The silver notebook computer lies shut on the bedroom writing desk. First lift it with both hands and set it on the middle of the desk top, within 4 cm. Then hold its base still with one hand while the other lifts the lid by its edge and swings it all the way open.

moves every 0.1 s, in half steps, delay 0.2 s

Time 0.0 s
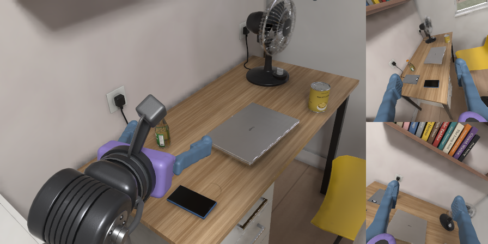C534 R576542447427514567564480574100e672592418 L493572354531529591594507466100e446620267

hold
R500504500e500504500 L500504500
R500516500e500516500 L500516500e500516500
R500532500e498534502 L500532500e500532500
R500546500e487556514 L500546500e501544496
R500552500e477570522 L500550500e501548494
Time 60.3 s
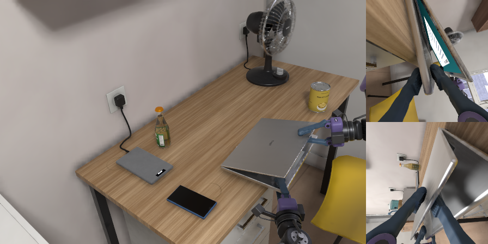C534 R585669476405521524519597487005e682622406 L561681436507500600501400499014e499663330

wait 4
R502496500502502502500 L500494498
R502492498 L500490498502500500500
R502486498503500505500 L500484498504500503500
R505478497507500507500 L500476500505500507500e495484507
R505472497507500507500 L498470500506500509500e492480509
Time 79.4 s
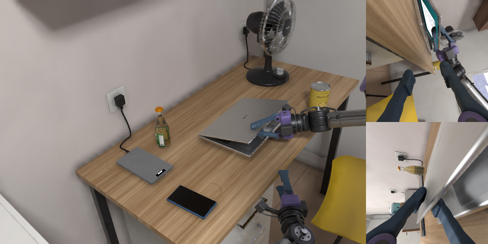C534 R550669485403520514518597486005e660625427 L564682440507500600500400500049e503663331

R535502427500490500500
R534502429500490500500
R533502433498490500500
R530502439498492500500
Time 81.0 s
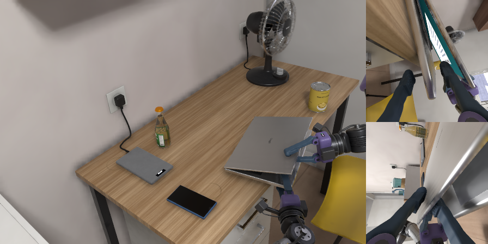C534 R568669451402521499521597489005e680621410 L564682440507500600500400500049e503663332

L500500500500500500460
L500500500502500500460
L500498498502500500460
L500498498500500500472
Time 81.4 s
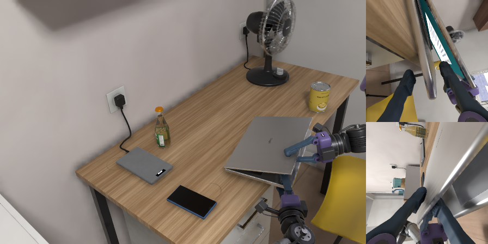C534 R568669451402521499521597489005e680621410 L564682440507500600500400500040e503663332

hold
L500506498
hold
L500504498
L500502498
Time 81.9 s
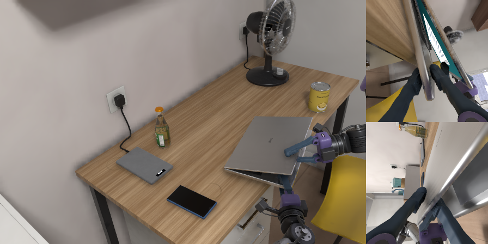C534 R568669451402521499521597489005e680621409 L564681440507499600501400499012e503663332

L500500498
hold
L500500498
hold
hold
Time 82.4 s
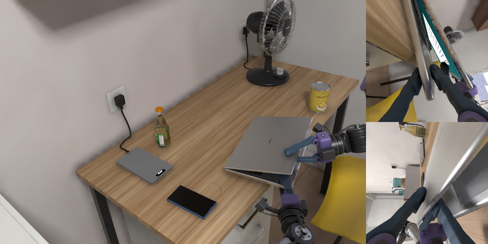C534 R568669451402521499521597489005e680621409 L564681440507499600501400499012e503662332

L500502498
L500506498
L500512498
L500516498
L500520498
L500522498
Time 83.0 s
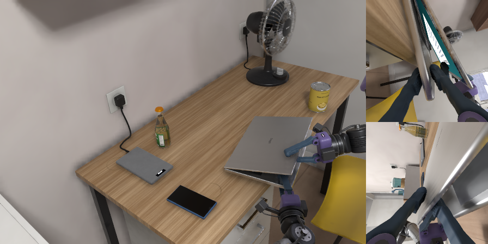C534 R568669451402521499521597489005e680621410 L564681440507498600501400498012e504663332

hold
hold
R499494496498500502540
R501490496498500502540
R501482496498498502540
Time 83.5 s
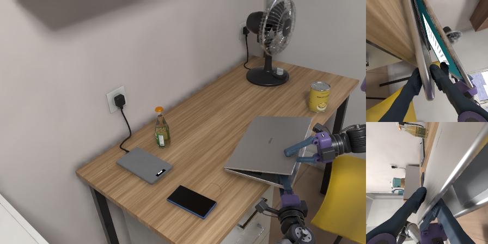C534 R568669451402521499521597489005e680621410 L564681440507497600501400497012e504663331

R500482500498500500532
R500480502
R500478502498500498500
R498478502496500497500
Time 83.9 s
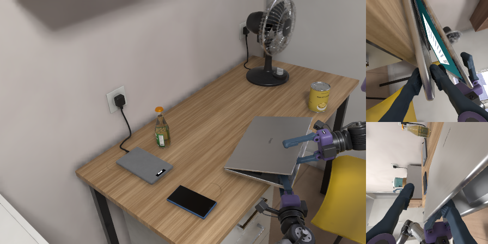C534 R568664450402520499520597489050e681620408 L564681440507497600501400497012e504663331

R495478503496500497500
R493468505496500497500
R491466506497500495500
R488466508495500493500
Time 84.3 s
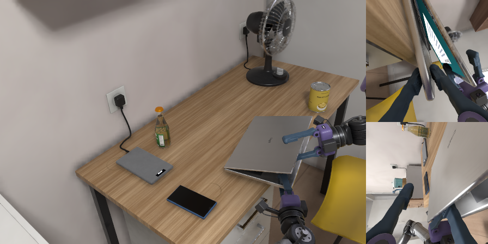C534 R568661451403524498524596487052e682619407 L564681440507497600501400497012e504663331

R484460509494500491500
R475450513492500486500
R468442518491500484500
R459438523491500484500
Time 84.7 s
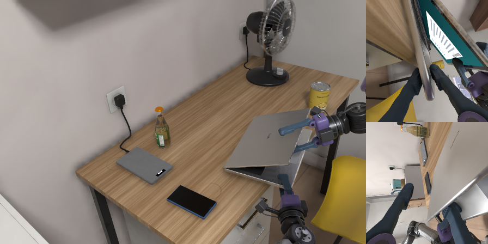C534 R565653452406533497533593482052e680617409 L564681440507497600501400497012e504663331

R450436527491500484500
R443440532491502484500
R438444535491502486500
R434450538492502488500
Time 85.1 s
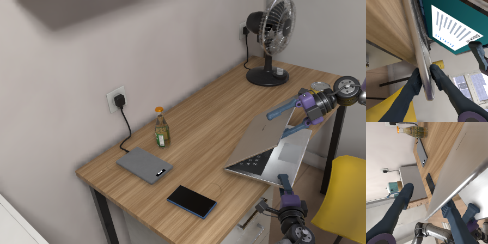C534 R556641457412547493547585475052e672619418 L564681440507497600501400497012e504663331

R431458542492502488500
R426466543494500491500
R424472544495500493500e407500549
R422480546497500495500
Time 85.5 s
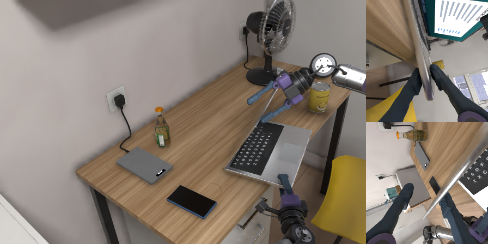C534 R542632464418556490556577469052e654624431 L564681440507497600501400497012e504663331

R422488546498502498500
R420498546500502500500
R420506546
R420516546502500502500
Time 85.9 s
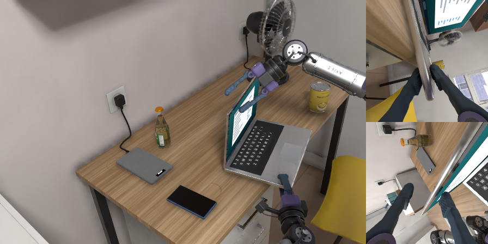C534 R529629471421560488560573467051e639623437 L564681440507497600501400497012e504663331

R424524544
R431530540
R438534535
R448534529
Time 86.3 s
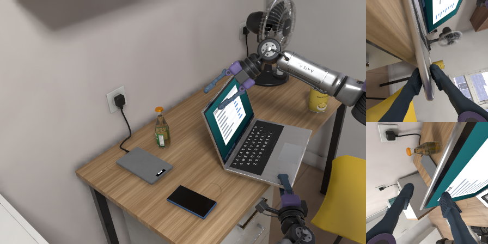C534 R513632480421560488560573467051e616622440 L564681440507497600501400497012e504663331

R459532523
R468528516
R475526513
R475526512
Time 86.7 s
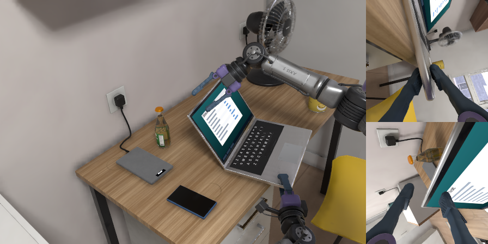C534 R506635484421560488560573467051e608622440 L564681440507497600500400497012e504663331

R475528512
hold
hold
R484520507
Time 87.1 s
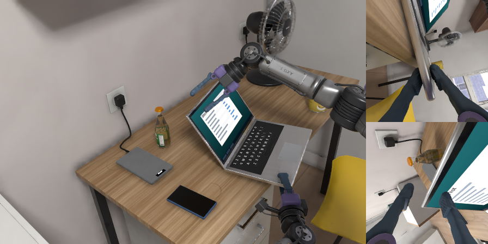C534 R505636485421560488561572466051e605622439 L564680440507497600499400497012e504663332

R491514502
R501506496 L500524498
R514498491506498503500 L500514498
R532494482508496502500 L500506498
R545492480510496500500 L500500500
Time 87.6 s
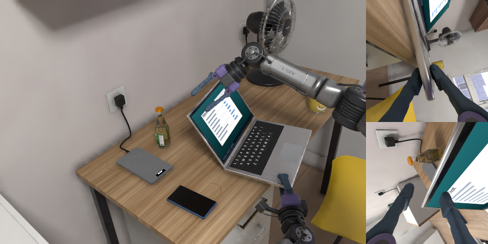C534 R506635484421560489560573467050e610622440 L564681440507497600501400497012e504663331

R531496486
R509500496502498500500
R498504500
hold
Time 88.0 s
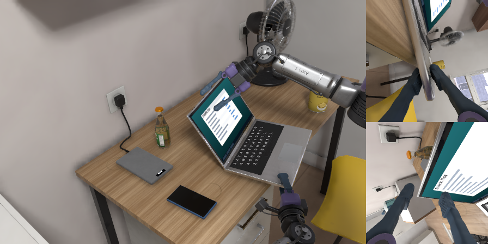C534 R513633480421560490560574472050e618623440 L564681440507499600500400499012e503663332

R500502500
hold
R513504494506498499540 L500504498498500500540
R540512481517492497540 L500504498498500500540
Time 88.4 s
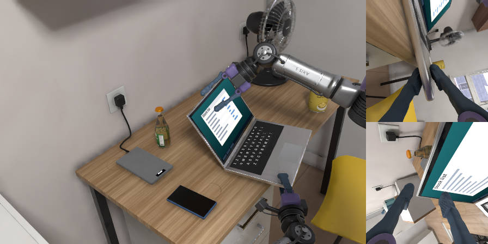C534 R513633480421560490560575472050e618623440 L564681440507499600500400499012e503663332

R560520473525488495540 L500504498500500500540
R565524472530484494534 L500502500500500500540
R563528469532484492500 L498500498
R563530469532484492500 L498498489
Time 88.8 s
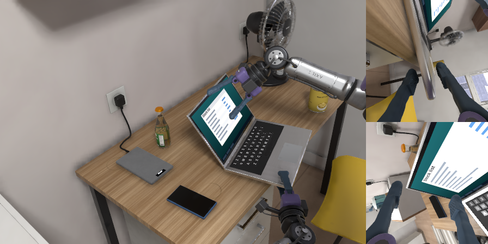C534 R524637475424564495564576491100e632624438 L564681440507500600500400499055e503663331

R565530470532484492500 L498500481
R565530470532484492500 L497500473e481500494
R565528470532482492500 L497502463
R563528471532482492500 L497500455
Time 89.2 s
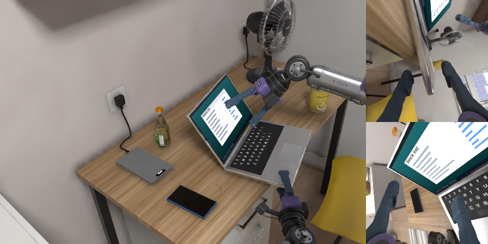C534 R539644469427569503568571518100e649624433 L564681436507500600500400500055e500663330

R565528472532484492500 L496500446
R565528470532484494500 L496500438
R565530470532484494500 L494502438
R563530469532484492500 L495502442e471508480
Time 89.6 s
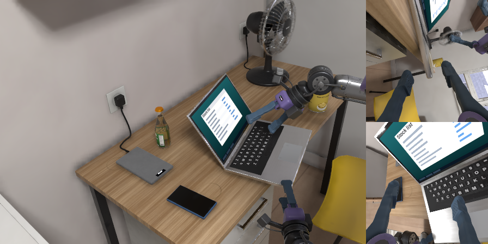C534 R553650462430570512567560544100e665622424 L563681424507500600500400500055e493666325

R561528471532484492500 L497500455
R560530473530484492500 L498500469
R556532474530484492500 L500502482
R549536477532484494500e539482446
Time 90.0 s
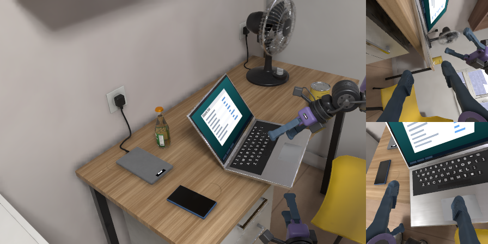C534 R566655457431570520564545563100e675618415 L562681414507500600500400500055e489667322

R543538480532484494500e536486450
R538538481532484492500
R536540481532484492500
R534542482530486494500
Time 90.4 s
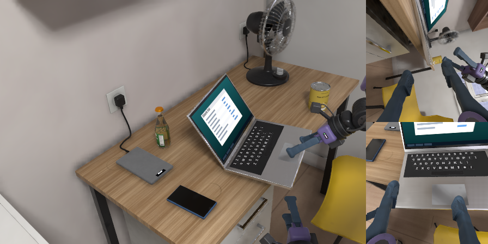C534 R577664451432567530556521580100e686612400 L562681412507500600500400500055e488667321

R527540487524488494500
R520540490517492495500
R514538492511494498500
R505532497
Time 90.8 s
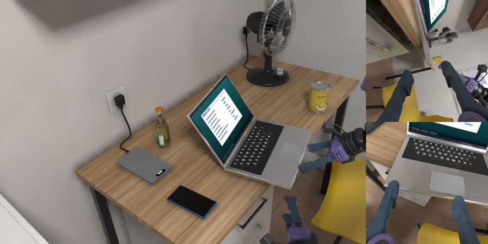C534 R584673448431563537549502587100e689610395 L562681412507500600500400500055e488667321

R502526498
R500518500500500498500
R500510500
hold
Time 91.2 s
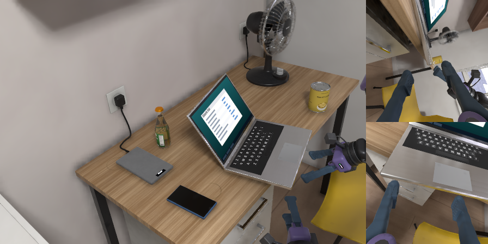C534 R585679447431562537547500588100e689611396 L562681412507500600500400500055e488667321

hold
hold
R498500502
R495500503
R493500505
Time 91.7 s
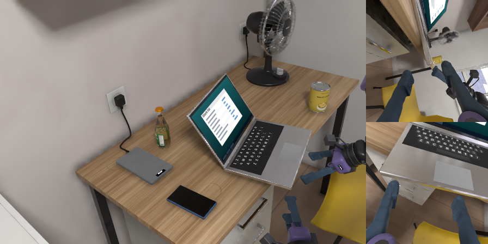C534 R584680448431563537547500588100e688612396 L562681412507500600500400500055e488667321

R491500506
R487500506
R485500505500502500500
R485500503500504500500
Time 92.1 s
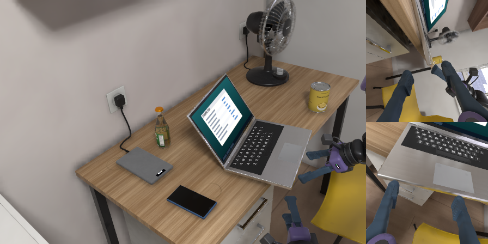C534 R582680449431563537547500588100e687613398 L562681412507500600500400500055e488667321

R484500499500506500500
R482500497500508500500
R478500498500508500500
R472502499500510500500
